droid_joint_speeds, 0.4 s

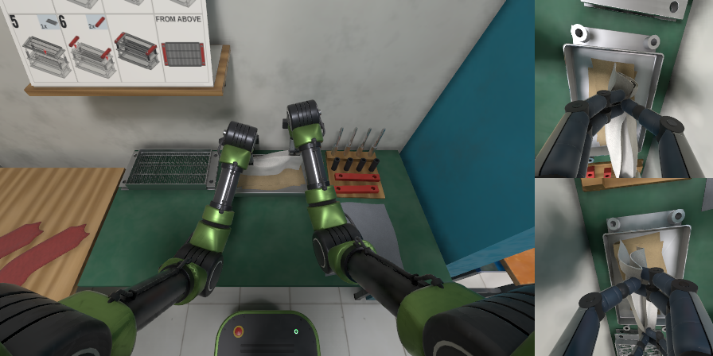R joints -14 29 91 -10 -76 -168, 691 -95 937, 9 0 -100, -100 1 -9, 0, tips 0 13 137, 12 22 145, -12 17 144. L joints -18 22 97 -14 -73 -164, 656 68 908, 14 0 -99, 99 0 14, 0, tips 0 5 142, 12 -7 144, -12 -6 145. Torso joints 578. Base. Head 0 55. Camera 107 0 1573, 57 0 -82, 0 -100 0

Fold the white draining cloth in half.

[-0.02, -0.03, 0.20, -0.04, -0.08, -0.02, 1.00, 0.000, 0.000, 0.000, 0.000, 0.000, 0.000, 0.000, 0.000, 0.000, -0.03, -0.03, 0.19, -0.07, 0.01, -0.01, 1.00, 0.000, 0.000, 0.000, 0.000, 0.000, 0.000, 0.000, 0.000, 0.000, 0.000, 0.000, 0.000, 0.000, 0.00, 0.00]
